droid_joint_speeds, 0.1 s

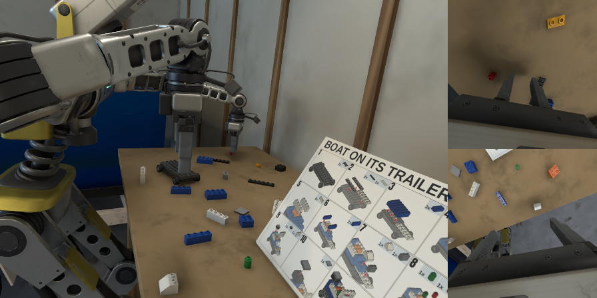R joints 153 82 -128 129 112 -104 48, 289 -323 239, 0 0 -100, -1 -100 0, 110. L joints 88 42 -102 51 97 -79 -15, 567 387 52, 0 0 -100, -39 -92 0, 34. Torso joints 331. Base. Camera 243 -889 419, 21 94 -27, 98 -19 9

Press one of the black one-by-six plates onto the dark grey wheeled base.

[0.00, 0.00, 0.00, 0.00, 0.00, 0.00, 0.00, 0.00, 0.01, 0.00, -0.02, 0.00, 0.01, 0.00, 0.00, 0.69, -0.002, 0.000, 0.000, 0.00]
